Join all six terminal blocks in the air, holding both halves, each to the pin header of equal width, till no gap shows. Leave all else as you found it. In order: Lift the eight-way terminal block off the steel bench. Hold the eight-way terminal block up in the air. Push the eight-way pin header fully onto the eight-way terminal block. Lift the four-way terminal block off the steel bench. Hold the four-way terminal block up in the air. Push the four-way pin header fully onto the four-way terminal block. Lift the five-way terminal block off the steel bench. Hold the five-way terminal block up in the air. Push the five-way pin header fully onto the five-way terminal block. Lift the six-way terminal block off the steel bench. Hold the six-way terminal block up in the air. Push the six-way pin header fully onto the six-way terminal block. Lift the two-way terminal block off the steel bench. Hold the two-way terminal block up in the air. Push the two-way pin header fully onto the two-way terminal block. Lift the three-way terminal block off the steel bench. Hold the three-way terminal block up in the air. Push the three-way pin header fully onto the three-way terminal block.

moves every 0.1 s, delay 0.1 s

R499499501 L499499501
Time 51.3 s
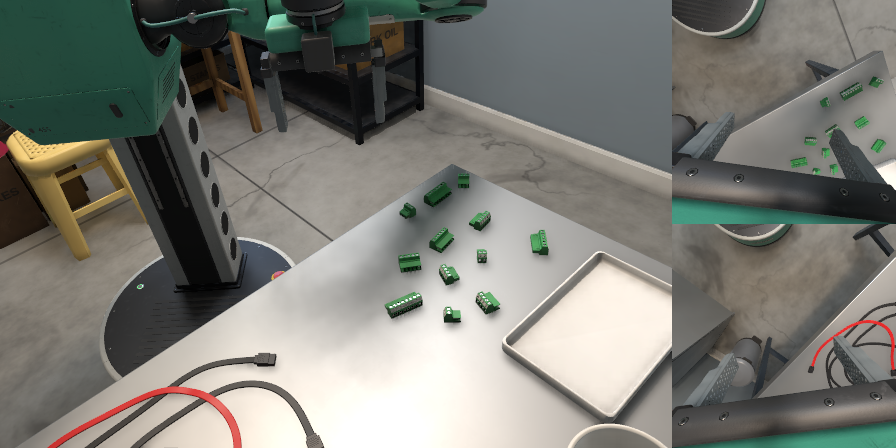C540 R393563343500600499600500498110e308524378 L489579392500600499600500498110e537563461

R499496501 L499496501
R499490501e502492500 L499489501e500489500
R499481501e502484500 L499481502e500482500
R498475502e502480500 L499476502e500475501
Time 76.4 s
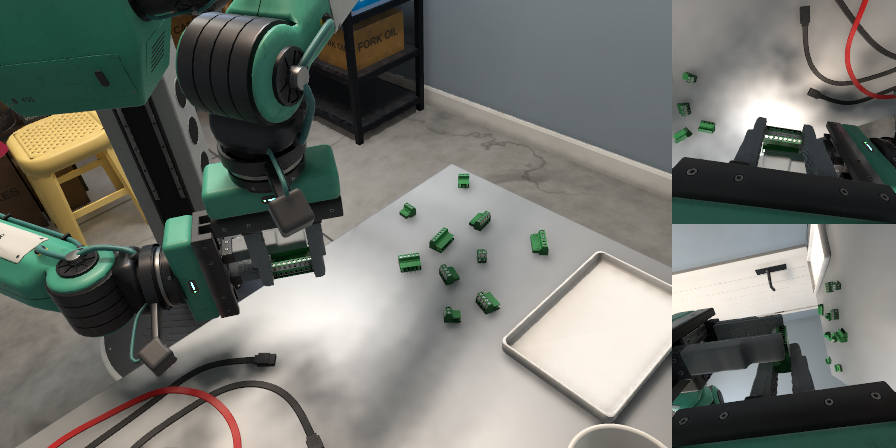C540 R481589348598500518500600500017e347587386 L478590339499600503401499486040e518513419

hold
hold
R495499501 L504498500
R488499501 L512498498
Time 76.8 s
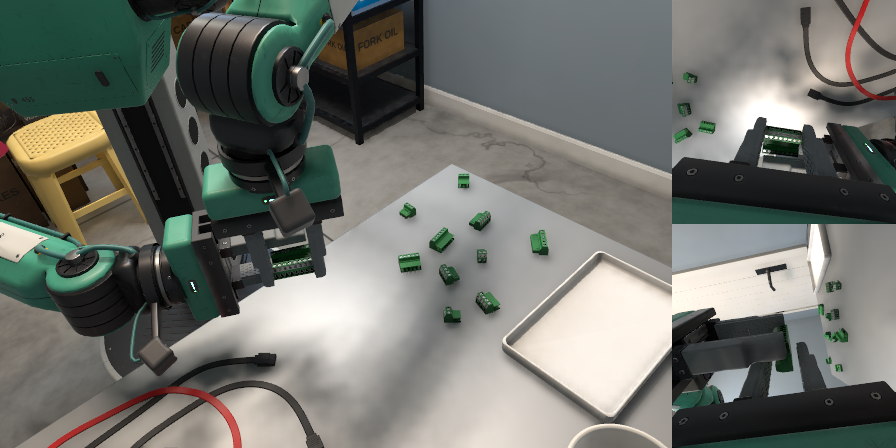C540 R481589348598500518500600500029e346587385 L479590339499600503401500486040e518513419

R484500500 L524504499
R485500500 L539515501499500500500
R490499501 L544527506
L540537513498500499500
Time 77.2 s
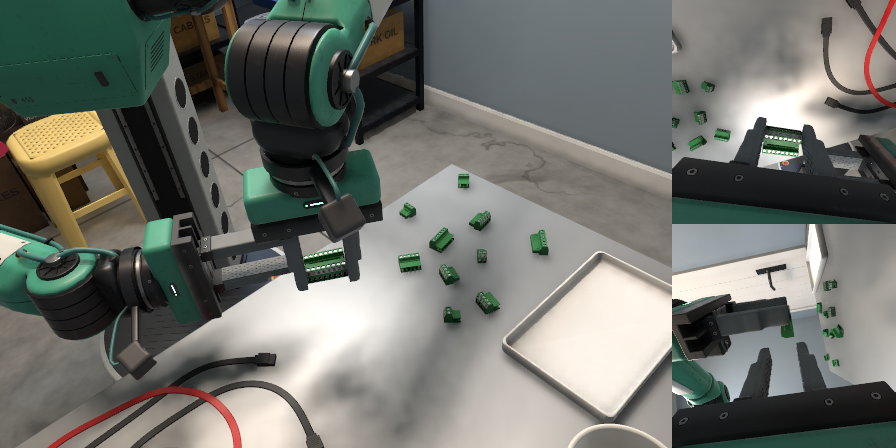C540 R475590347598500517500600500029e340589384 L492595339499600502401499486040e523519424

L528541514e510515510
L515538510498500499500e504510502
L506529505e500507496
L501519503
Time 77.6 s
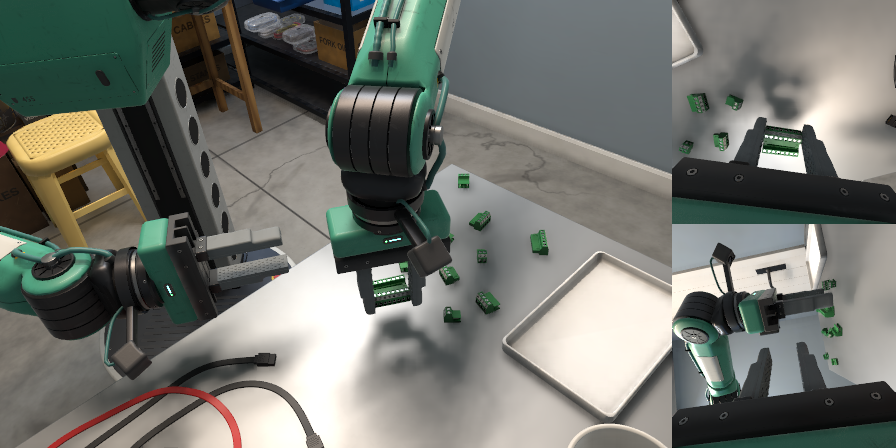C540 R475590347598500517500600500029e340589384 L503614344500600500401500486040e526524427

L500509502
L500503502
hold
hold
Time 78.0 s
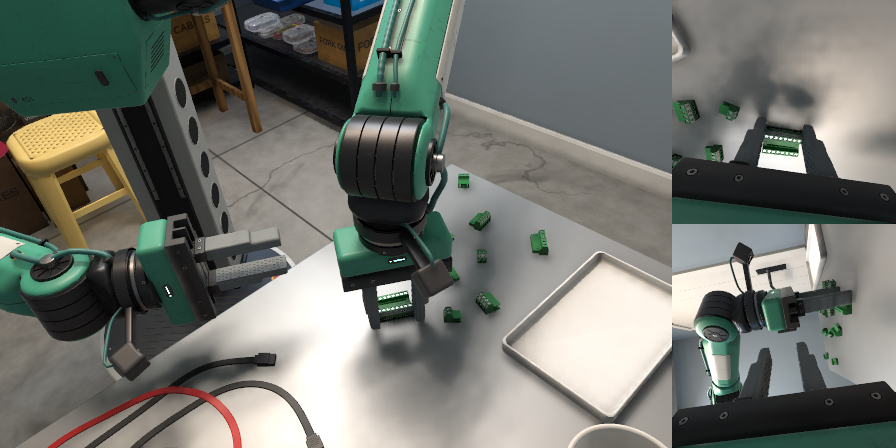C540 R475589347598500518500600500029e340589384 L503616344500600500401500486040e526525427

hold
hold
L499491502
L499480502500497500500
R498498501 L498468502500483500500
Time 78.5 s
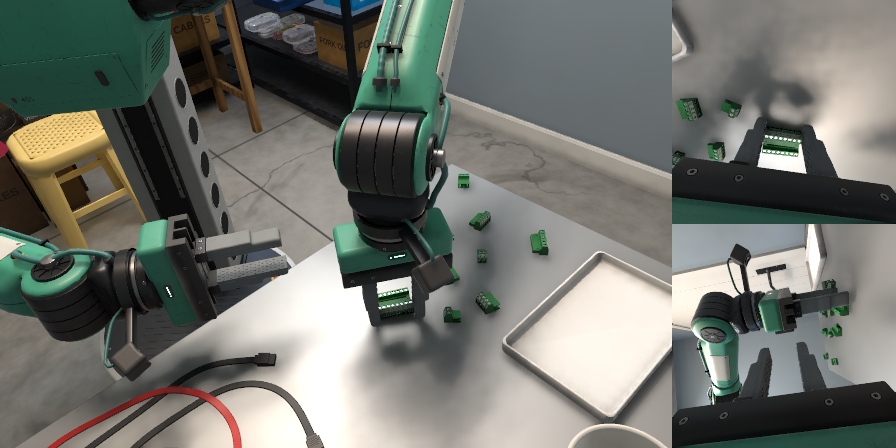C540 R475590347598500518500600500029e340589384 L503613344500600500401500484040e527524428

L496463503500469500500
L495467503500460500500
L495475503500455500500
L495480503501454499500
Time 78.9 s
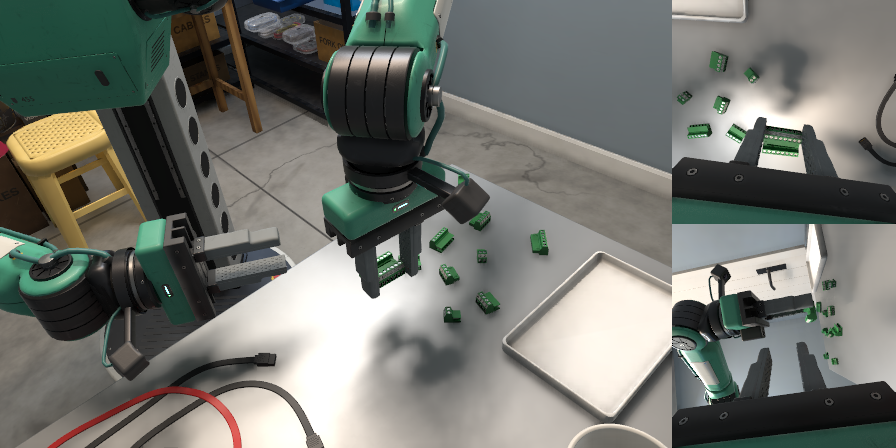C540 R475590347598500518500600500029e340589384 L502598345500600499433499426040e527519432

L494482504501454499500
L493483504500454500500
R500498502 L492485503500457500500
R506499502 L488487502500464500500
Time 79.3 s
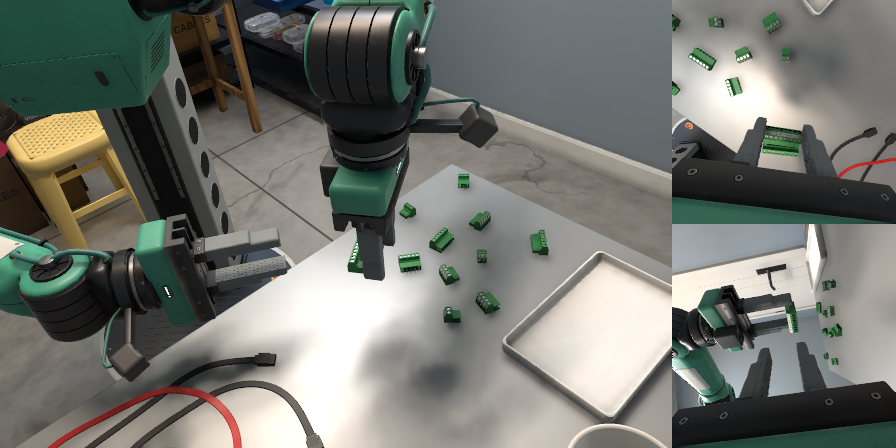C540 R475589347598500518500600500029e340589384 L499592346500600500487500401040e525513433

R512499502 L484490501500472500500
R514498503 L484494501501484500500
R511498503 L487497501
R505499502 L492499500
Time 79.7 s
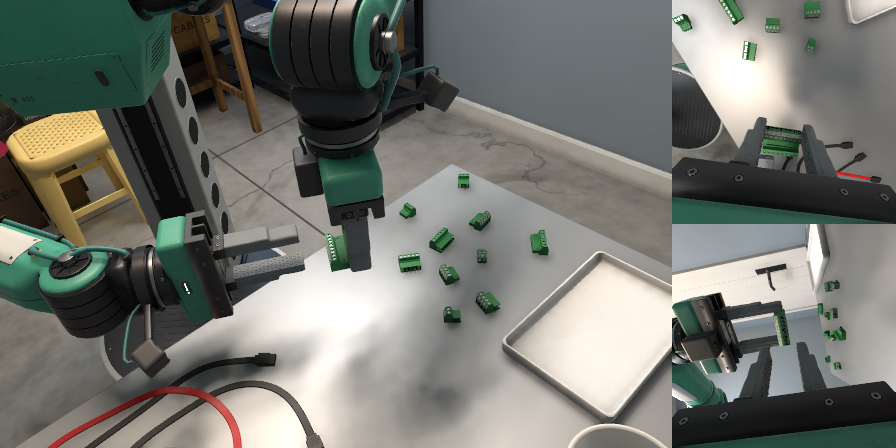C540 R481589348598500518500600500029e346587386 L493590346500600501514501401040e523510430

L497499501499500500500
hold
hold
R505499503
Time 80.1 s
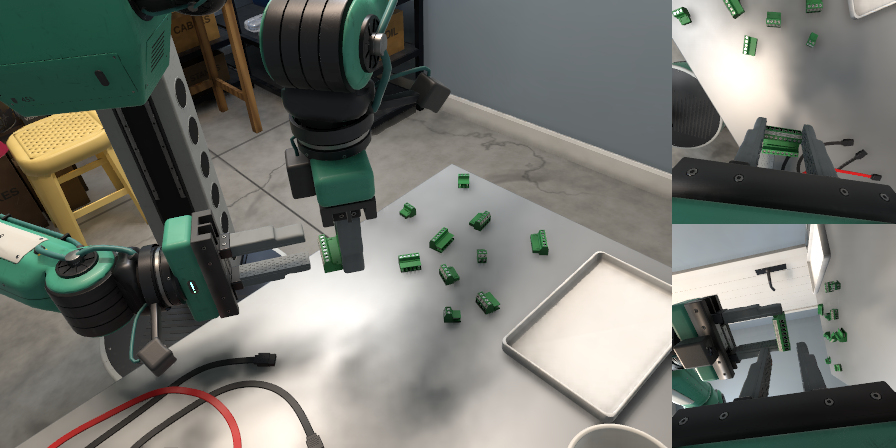C540 R481590348598500518500600500029e346587386 L493590346500600500514500401040e523510430

R510499504
R510498504 L499499501
R507498502
R503498502
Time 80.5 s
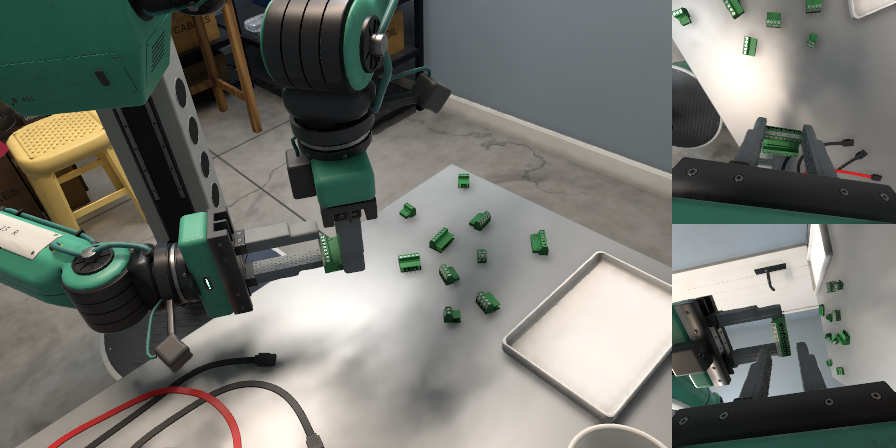C540 R486590349598500518500600500029e351586387 L493590345500600500514500401040e523510430

L499498501
hold
hold
R499499501500500499471
hold
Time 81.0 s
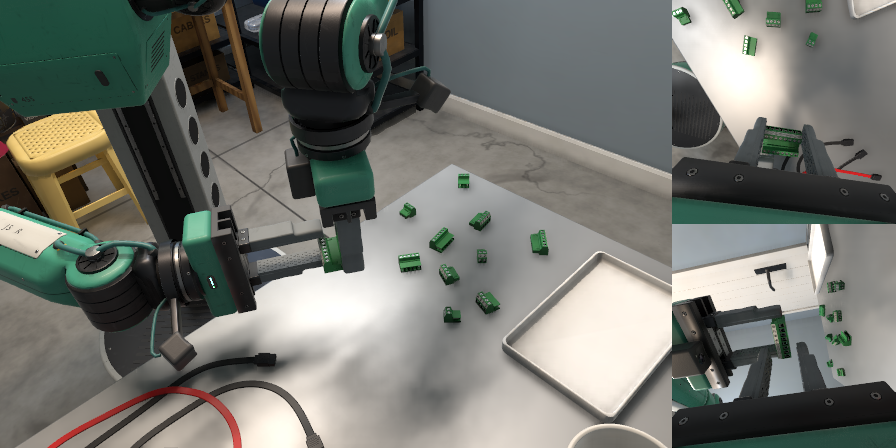C540 R486590349598500518500600500029e352587388 L493590345500600500514500401040e523510430

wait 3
R499498502
hold
hold
L496500501500498503500
